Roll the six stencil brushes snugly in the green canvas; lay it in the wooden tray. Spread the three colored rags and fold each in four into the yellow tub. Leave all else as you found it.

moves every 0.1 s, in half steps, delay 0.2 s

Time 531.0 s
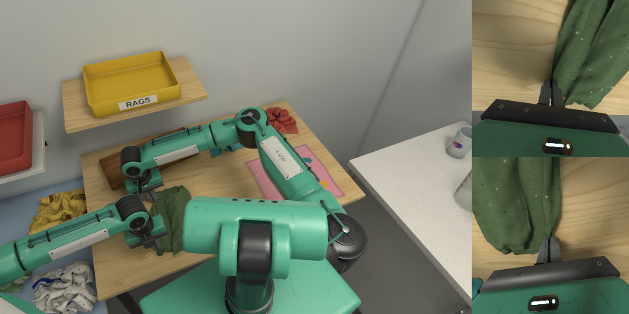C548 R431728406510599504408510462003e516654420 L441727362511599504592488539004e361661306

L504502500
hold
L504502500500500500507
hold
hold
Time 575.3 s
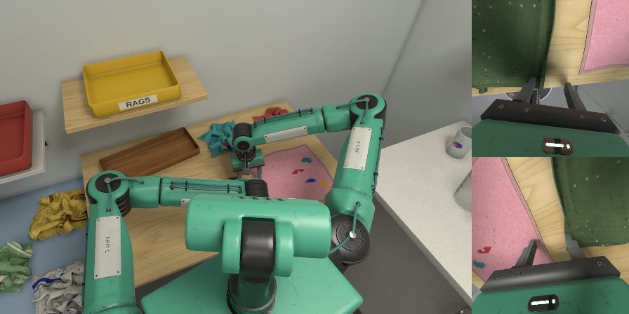C548 R517726427515599497402514483060e597643421 L523726376513599506598486517059e425657361

R498484498502498500482 L498486496500500500480
R494470496502498502500 L498472496500500502500
R484466495502498506500 L492466494498500504500
R474470493502500510500 L484470491498500508500
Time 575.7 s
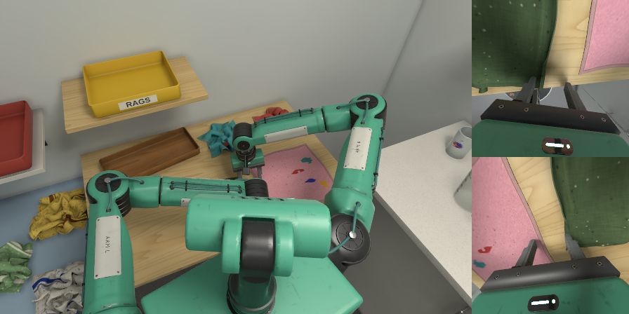C548 R517725427515599498403514483050e597643421 L523725376513599506598486517057e425657361

R458476492501500512500 L467476490498500510500
R446482493499500512500 L455480486499500512500
R437488491499500512500e463490512 L445486485499500512500
R437494491501500512500e461492512 L443492485497500512500
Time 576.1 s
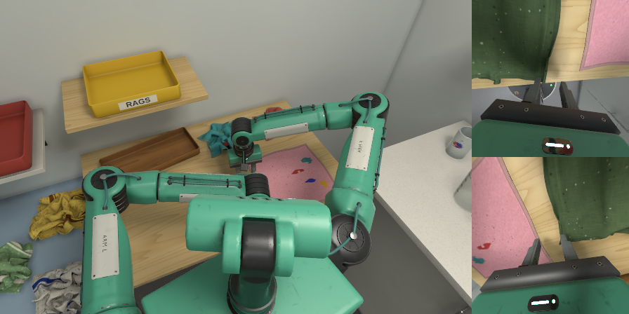C548 R512719426508600499402508482042e597641421 L520719374507600505598492517039e424652360

R439496491501500512500 L445496483497500512500
R439498489499500512500 L447498485499500512500e469480488
R441500489498500510500 L449500486498500510500
R443500489498500510500 L449502486498500510500
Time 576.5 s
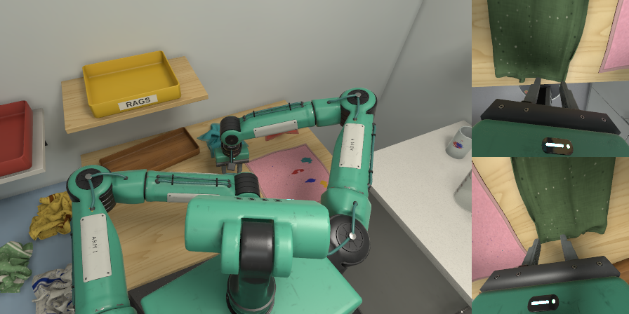C548 R498718425500600498402499482042e589640424 L508717372499600503598501517039e418648358

R453504490498500508500 L455506488498500508500
R464506492498500508500 L468508492498500508500
R478512493 L480512493
R488516495 L490516495
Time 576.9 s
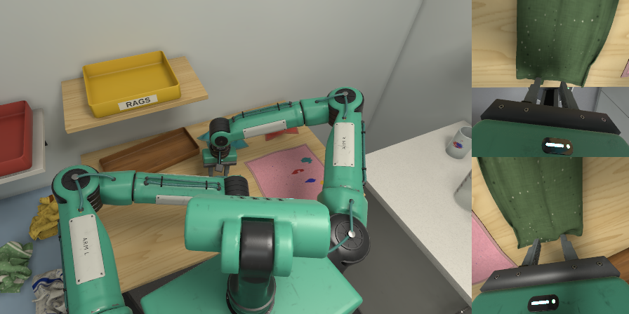C548 R487719423493600497402492482042e581641426 L497718369492600502598508517039e412645355

R494510496 L496512496
hold
hold
hold
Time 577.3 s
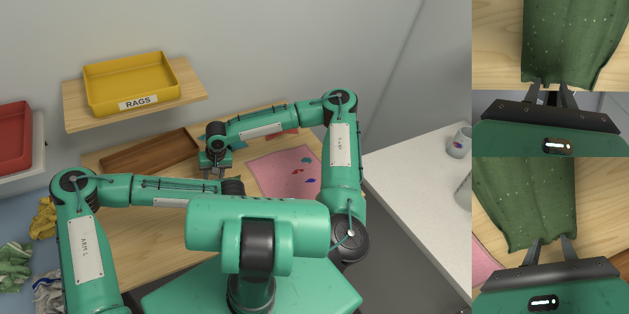C548 R483722423491600496402490482042e578643427 L494721369489599501598510517039e411646355

R500504498 L500504498
R502510498 L498508498
R502514498 L498510496
R502512500500500502500 L500512496
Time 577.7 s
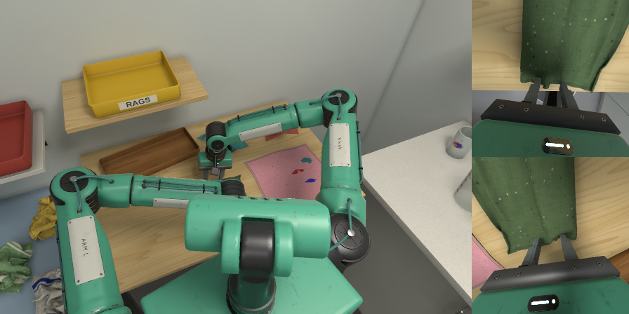C548 R483722423491600496402490482042e578643427 L494722369489599501598510517039e411647355

R502512500 L500512496
R502510498 L500510498
R500506498
hold
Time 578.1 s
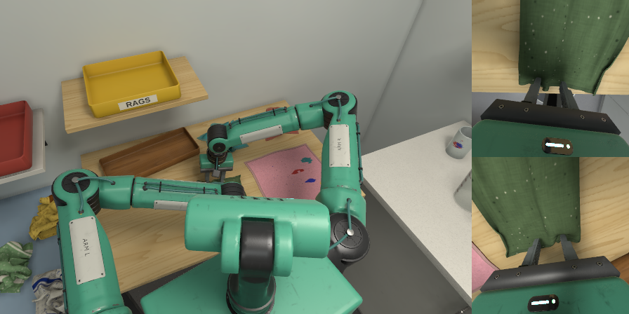C548 R484726423490599496402489482042e579645427 L494725369489599501598510517039e411648355

L500498496
hold
hold
R500500496 L500502498
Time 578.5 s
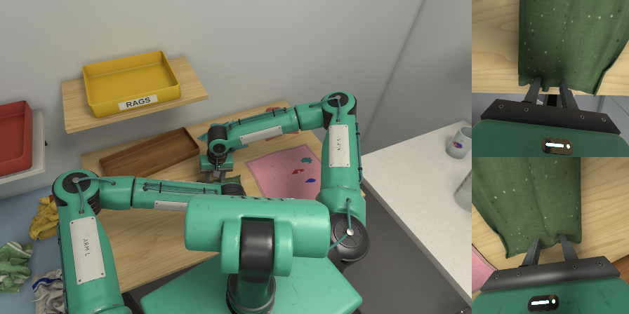C548 R484726423490599496402489482042e579645427 L494725369489599501598510517039e411649355

R500502496 L500504498
R500504498
L500502496
R498502496e492494500 L500504496
